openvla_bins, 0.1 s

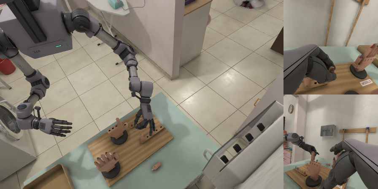R -417 164 1002, 82 13 56, 56 5 -83, 96, tips 15 -12 123, 26 105 124, 5 106 125, -16 106 122, -40 102 103. L -28 177 1019, -52 77 36, -56 -63 54, 8, tips 14 -34 125, 21 -55 125, 5 -59 127, -19 -133 108, -44 -122 85. Base. Camera 1082, -11 -59 -80

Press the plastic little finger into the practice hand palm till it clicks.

128 128 128 128 128 128 255 128 128 128 128 128 128 128 128 128 128 128 128 128 128 128 112 128 120 129 129 128 0 128 128 128 128 128 128 128 128 128 128 128 128 128 128 128 128 128 128
